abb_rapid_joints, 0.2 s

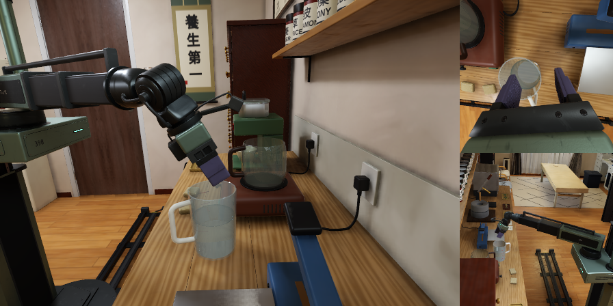R joints 32 143 143 21 -71 130, 713 -348 214, 46 11 -88, 24 -97 0, 61. Torso joints 705. Camera 748 -807 379, -1 96 -28, 100 0 -3
MoveAbsJ [32.5,143.2,143.2,21.1,-71.0,130.1], vmax, fine, tool0;
g_MoveTo 61.0;
Set_torso [705.4];

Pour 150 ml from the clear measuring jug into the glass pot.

Set_torso [698.1];
